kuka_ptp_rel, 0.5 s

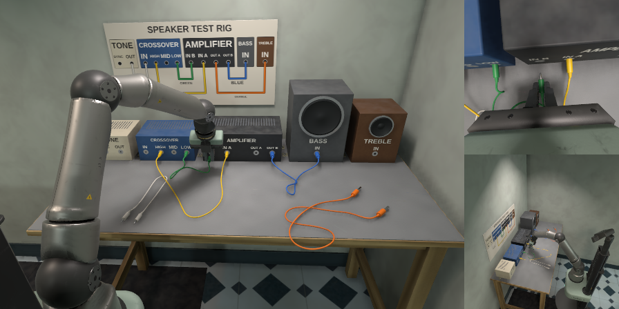R joints 3 33 -29 92 35 45 -47, 618 -220 851, 34 0 -94, -1 -100 -1, 10. Torso joints 362. Base. Camera -379 -356 1431, 87 5 -49, 4 -100 -3

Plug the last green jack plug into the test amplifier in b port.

PTP_REL {A1 -0.36, A2 1.13, A3 -0.30, A4 -1.70, A5 -0.51, A6 0.72, A7 1.75}
GRIP(0.0)
